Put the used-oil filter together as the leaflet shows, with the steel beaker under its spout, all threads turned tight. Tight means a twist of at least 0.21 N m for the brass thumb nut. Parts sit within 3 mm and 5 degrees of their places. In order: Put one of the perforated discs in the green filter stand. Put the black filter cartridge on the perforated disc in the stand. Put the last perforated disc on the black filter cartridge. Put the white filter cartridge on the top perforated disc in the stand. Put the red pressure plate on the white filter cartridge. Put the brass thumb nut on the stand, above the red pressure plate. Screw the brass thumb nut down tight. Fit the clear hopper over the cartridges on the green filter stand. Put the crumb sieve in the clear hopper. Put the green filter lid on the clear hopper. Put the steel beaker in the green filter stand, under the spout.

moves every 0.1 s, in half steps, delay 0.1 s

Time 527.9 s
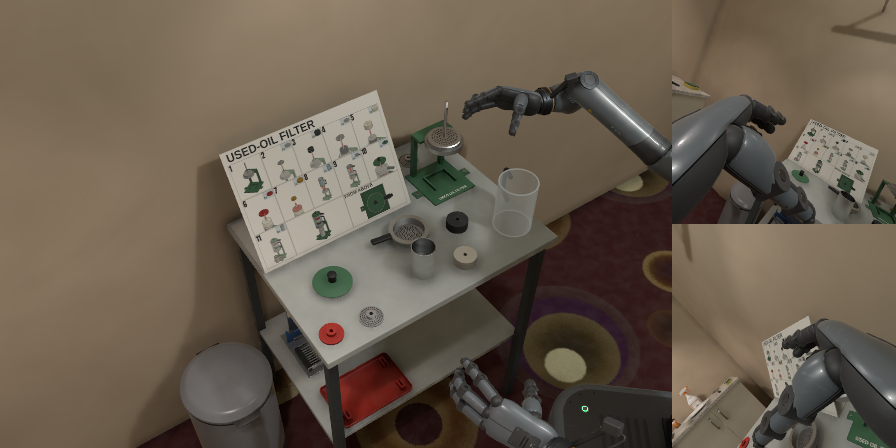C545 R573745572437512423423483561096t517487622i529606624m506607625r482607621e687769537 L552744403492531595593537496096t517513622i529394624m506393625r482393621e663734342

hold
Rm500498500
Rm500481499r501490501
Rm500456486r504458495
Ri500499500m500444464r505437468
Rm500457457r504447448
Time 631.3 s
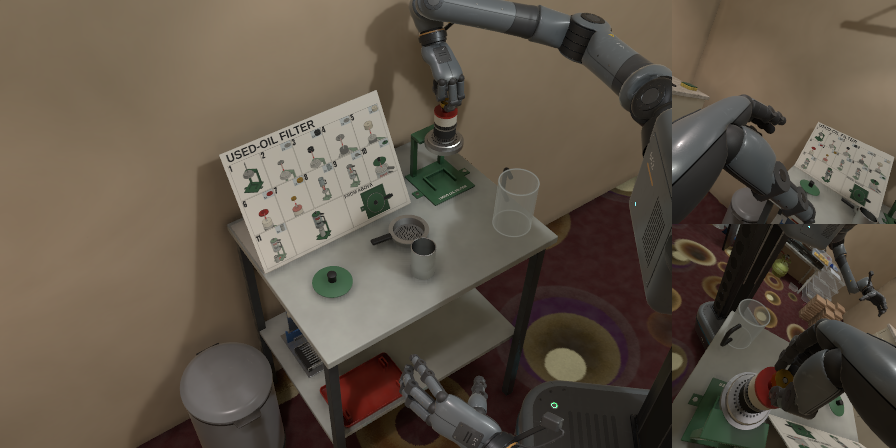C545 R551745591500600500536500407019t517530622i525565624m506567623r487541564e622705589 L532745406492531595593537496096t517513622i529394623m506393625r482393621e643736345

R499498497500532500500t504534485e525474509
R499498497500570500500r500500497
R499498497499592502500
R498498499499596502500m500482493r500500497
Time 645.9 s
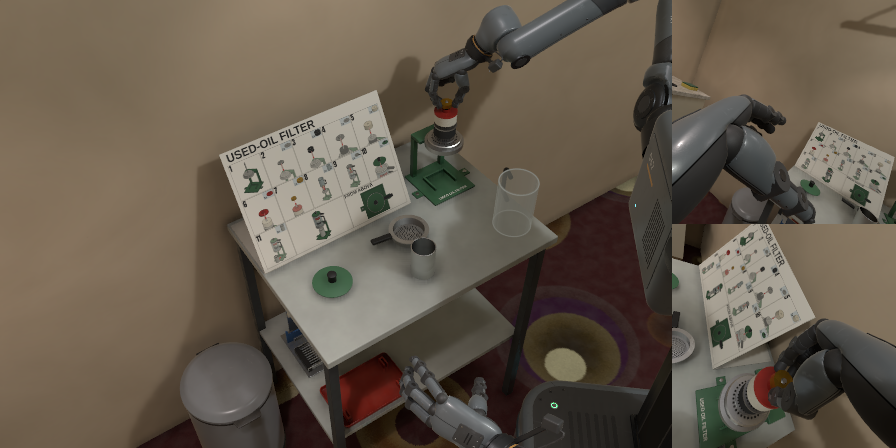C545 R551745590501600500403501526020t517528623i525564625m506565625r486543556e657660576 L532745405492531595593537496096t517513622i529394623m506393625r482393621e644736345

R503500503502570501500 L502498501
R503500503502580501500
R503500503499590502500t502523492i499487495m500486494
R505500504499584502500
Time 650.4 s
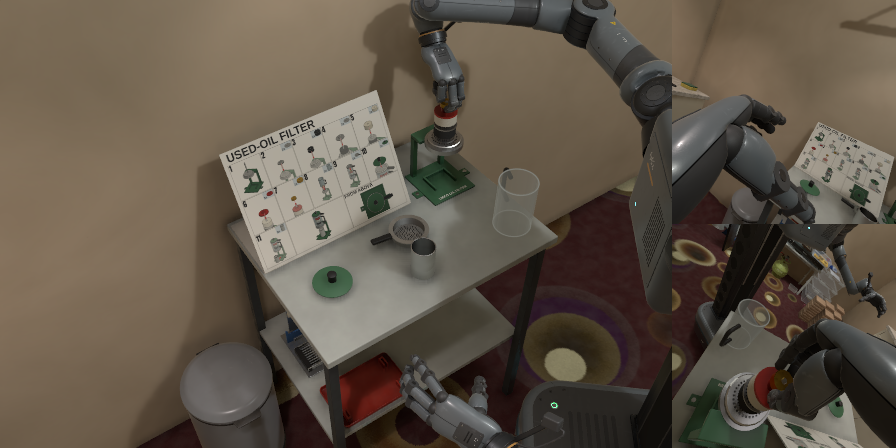C545 R551745590500600499537500407027t517525623i525568625m506568624r487540566e622695589 L532745406492531595593537496096t517513622i529394623m506393625r482393621e644736345

Rt501517496i499492497m500493497r500500499
Rt503531490i499486495m500486494r500500497
Rt504534487i499484494m500484493
R500500500500506500500t503526491i499487496m500488495r500500497
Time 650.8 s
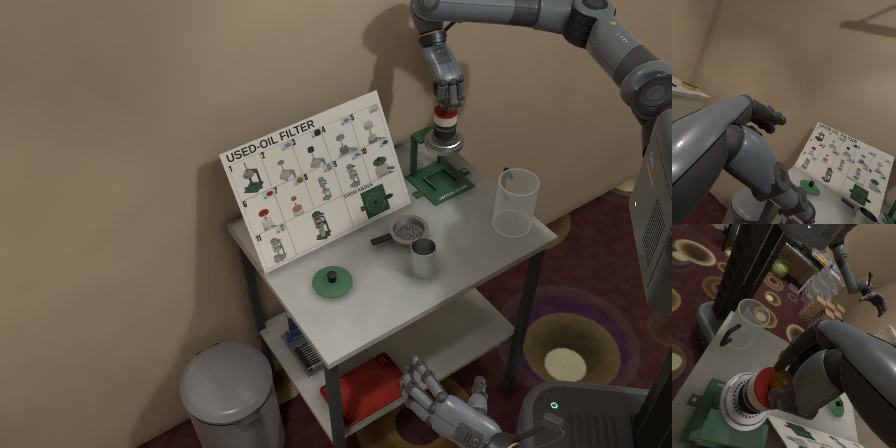C545 R551745591500600500537500407020t517528623i525564624m506566624r487540566e622695589 L532745406492531595593537496096t517513622i529394623m506393625r482393621e644736345

R500500500500540500500r500500497
R500500500500578500500r500500497
R500498500500594500500t503528489i499485495m500486494r500500497
R499498502499596502500t504531487i499483494m500484493r500500497
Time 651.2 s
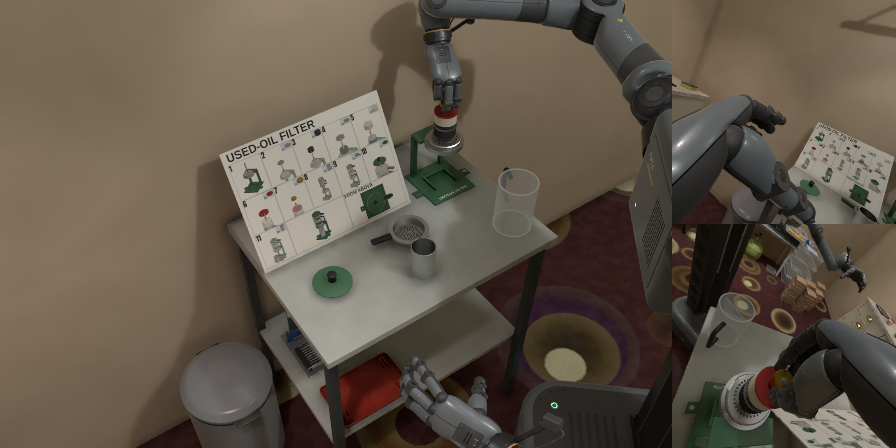C545 R551746591500600500507500400019t517529623i525564624m506566624r487540562e629693590 L532745406492531595593537496096t517513622i529394623m506393625r482393621e643736345

R499498502499596502500t504534486i499482494m500483493
R499498502499596502500t504533486r500501498
R498498504501596503500t504532486r500501498
R498498506501596503500t504530487i499483494m500484493
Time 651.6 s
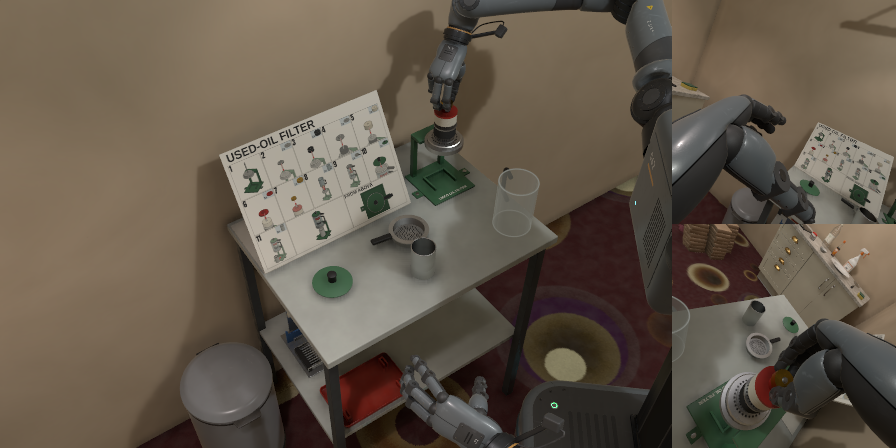C545 R551746590501600500439500421019t516530623i525564624m506566624r487540559e646681588 L532745406492531595593537496096t517513622i529394623m506393625r482393621e644736345

R498498506499588502500t504528489i499484495m500485494r500501499
R497498507501580503500t503527490i499485495r500501499
R497498507501572503500t503525491i499486495m500486495
R498498506501564503500t502524491m500487495r500501499
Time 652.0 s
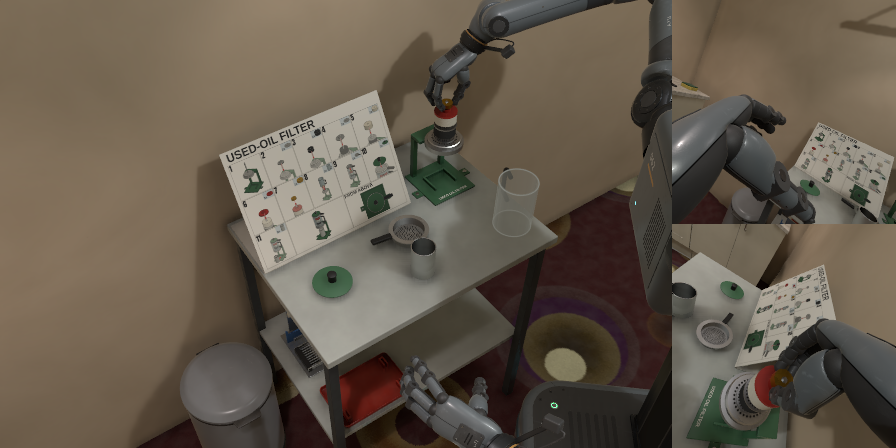C545 R551746590501600500403501476019t517529623i525565625m506566624r487542557e656668582 L532745405492531595593537496096t517513622i529394623m506393625r482393621e644736345

R498498506502558501500t502523492i499487495
R498498504500558500500t502523492m500488495e492468477
R501498503499562502500i499488496e500494496
R500498504501566503500t502524491i499488496
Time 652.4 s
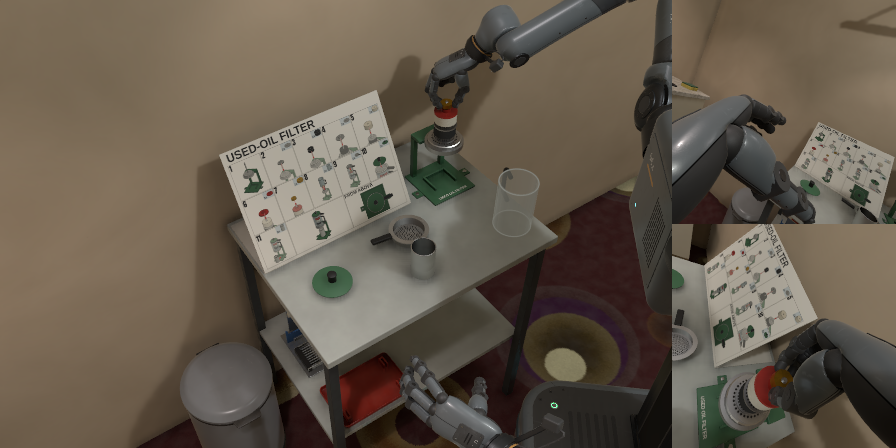C545 R551746590501600500403501523019t517529623i525564624m506566624r486543556e656660576 L532745405492531595593537496096t517513622i529394623m506393625r482393621e644736345

R500498504501570503500t503526490i499486495m500486494
R501500503502582501500t503527489
R502500505500588500500t503528489i499485495m500485494
R502498505500582500500
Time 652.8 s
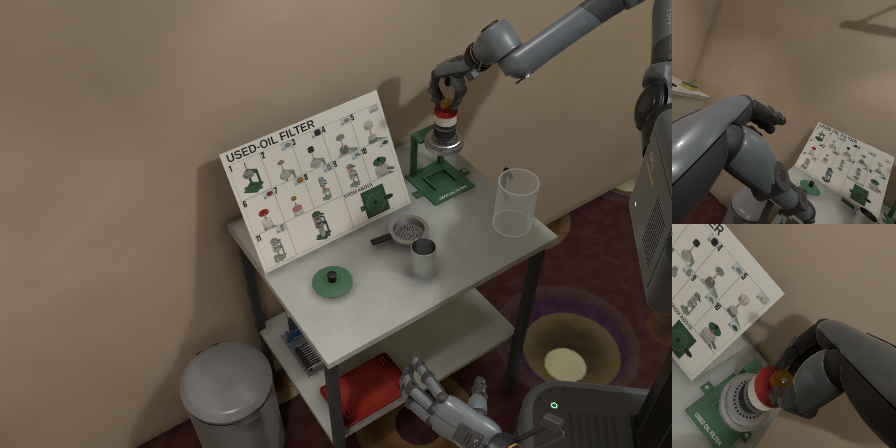C545 R551746590500600500429500571019t517529623i525564624m506566624r486543556e654665580 L532745405492531595593537496096t517513622i529394623m506393625r482393621e644736345

R505498504500564500500t502519494i499490497m500490496
R505498504502534501500t500505499i500498499m500498499
Rt500499500i500501500m500501500
Ri500502500m500502500
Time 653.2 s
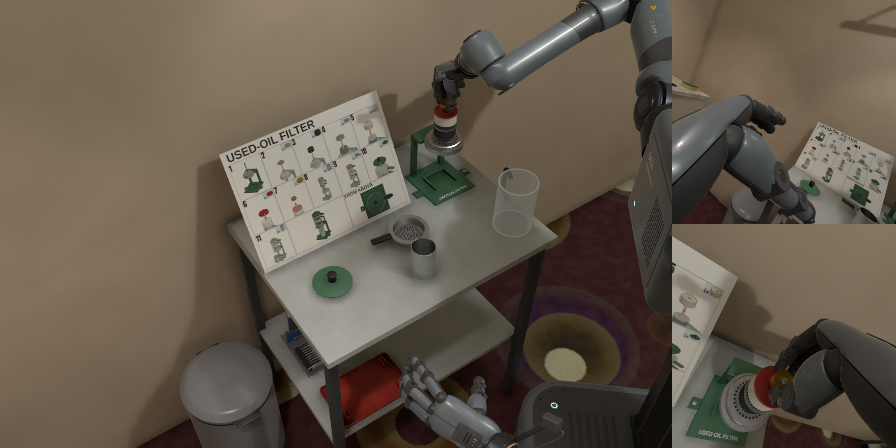C545 R550746590500600500468500595020t517528623i525564624m506566624r486543556e648683589 L532745406492531595593537496096t517513622i529394623m506393625r482393621e644736345

Rt500499499i500502500m500502500
Rt499499500i500502500m500503500
Rt499499500i500502500m500502500
hold
